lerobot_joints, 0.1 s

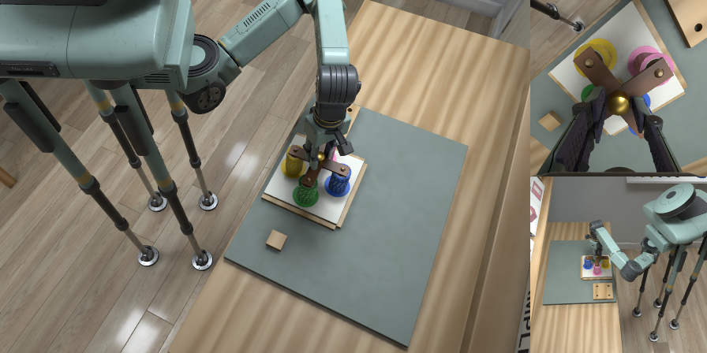R joints -39 114 66 121 57 96 -28, 533 -179 1004, 0 0 -100, 88 48 0, 35. Torso joints 617. Base. Camera 419 -686 1819, -2 48 -88, 100 3 0
{"j1.pos": -38.6, "j2.pos": 113.7, "j3.pos": 66.5, "j4.pos": 121.2, "j5.pos": 57.4, "j6.pos": 95.9, "j7.pos": -28.1, "grip.pos": 29, "t1.pos": 617.4, "forward.pos": 0.0, "left.pos": 0.0, "turn_left.pos": 0.0}

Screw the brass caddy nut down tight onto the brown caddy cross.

{"j1.pos": -38.6, "j2.pos": 113.7, "j3.pos": 66.4, "j4.pos": 121.2, "j5.pos": 57.4, "j6.pos": 95.9, "j7.pos": -28.1, "grip.pos": 14, "t1.pos": 617.4, "forward.pos": 0.2, "left.pos": 0.0, "turn_left.pos": 0.0}
